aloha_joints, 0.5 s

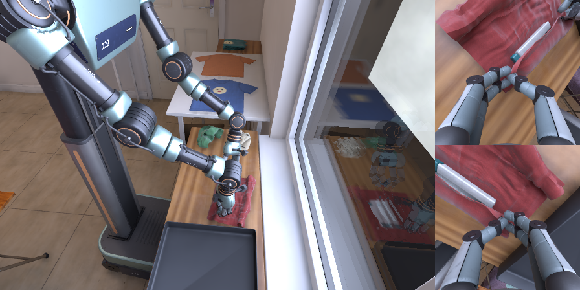R joints 25 -7 37 -1 -69 55, 471 -145 39, -12 8 -99, 61 -78 -14, 0, tips 0 -8 146, 12 2 148, -12 2 148. L joints 23 -8 34 23 -61 40, 465 49 39, -5 -46 -89, -65 -66 37, 0, tips 0 9 144, 12 -2 146, -12 0 146. Torso joints 889. Base. Camera 556 -680 846, -14 74 -66, 98 20 1
[0.409, -0.138, 0.601, 0.400, -1.072, 0.700, 0.00, 0.000, 0.009, 0.144, 0.012, -0.002, 0.146, -0.012, 0.000, 0.146, 0.442, -0.124, 0.642, -0.022, -1.202, 0.969, 0.00, 0.000, -0.008, 0.146, 0.012, 0.002, 0.148, -0.012, 0.002, 0.148, 0.889, 0.000, 0.000, 0.000]

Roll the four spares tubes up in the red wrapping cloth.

[0.485, -0.135, 0.462, 0.406, -1.002, 0.759, 0.00, 0.000, -0.011, 0.134, 0.012, 0.013, 0.138, -0.012, 0.016, 0.137, 0.497, -0.123, 0.534, -0.033, -1.134, 1.062, 0.00, 0.000, 0.003, 0.141, 0.012, -0.007, 0.143, -0.012, -0.008, 0.143, 0.889, 0.000, 0.000, 0.000]
